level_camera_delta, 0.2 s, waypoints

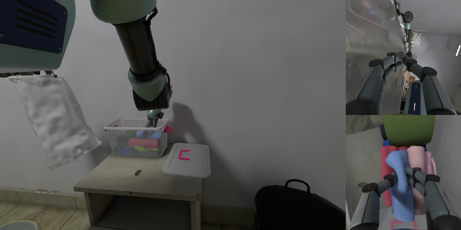R -147 283 816, -41 91 5, 31 8 95, 9, tips 0 -17 146, 12 9 147, -12 10 146. L -469 -14 678, 97 25 -2, 25 -97 -1, 0, tips 0 5 147, 12 -6 148, -12 -6 148. Base. Camera 388, -1 23 97, 100 6 0

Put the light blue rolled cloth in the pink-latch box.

R501501502500500500523t500488499i500517499m500517500 L500500500t500480489i500515493m500516492 B500500500
